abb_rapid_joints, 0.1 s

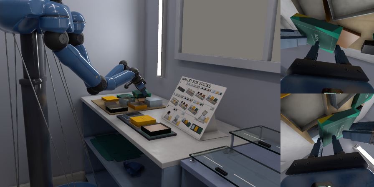R joints -51 41 61 7 -57 32, 527 374 119, 36 61 -71, -41 79 47, 34. L joints 45 16 107 34 -102 -22, 505 472 122, 57 -20 -80, -8 95 -29, 52. Torso joints 637. Base. Camera 430 -1487 513, 4 98 -21, 100 -4 1
T_ROB_R: MoveAbsJ [-51.1,40.8,60.8,7.0,-57.3,31.8], vmax, fine, tool0;
T_ROB_R: g_MoveTo 33.6;
T_ROB_L: MoveAbsJ [45.2,15.6,106.7,33.8,-101.5,-21.8], vmax, fine, tool0;
T_ROB_L: g_MoveTo 52.1;
Set_torso [636.9];
Set_base [0.0,0.0,0.0];

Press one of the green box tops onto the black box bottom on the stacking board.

T_ROB_R: MoveAbsJ [-50.4,38.4,66.1,6.8,-59.7,32.6], vmax, fine, tool0;
T_ROB_R: g_MoveTo 32.5;
T_ROB_L: MoveAbsJ [43.5,15.0,108.6,34.2,-102.7,-20.6], vmax, fine, tool0;
T_ROB_L: g_MoveTo 50.9;
Set_base [0.0,-0.2,0.0];
